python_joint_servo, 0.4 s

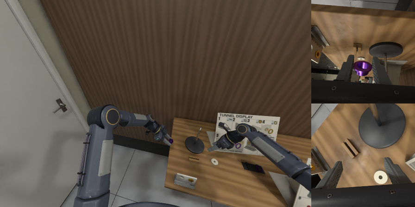R joints 71 58 77 89 -51 73 -33, 477 -334 141, 8 47 -88, 69 -67 -29, 80. L joints -9 54 3 85 30 47 71, 503 -53 129, -12 -68 -72, 98 -17 0, 34. Torso joints 595. Base. Camera 61 6 775, 81 7 -59, 9 -100 0
right.servo_j([1.233, 1.019, 1.349, 1.559, -0.883, 1.276, -0.575])
right.gripper.move(0.080)
left.servo_j([-0.163, 0.947, 0.054, 1.486, 0.524, 0.827, 1.234])
left.gripper.move(0.034)
torso.move(0.595)
base.move(0.000, 0.000, 0.000)

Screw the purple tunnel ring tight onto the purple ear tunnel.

right.servo_j([1.253, 0.957, 1.224, 1.324, -0.939, 1.386, -0.476])
left.servo_j([-0.163, 0.947, 0.053, 1.485, 0.524, 0.828, 1.234])
left.gripper.move(0.000)
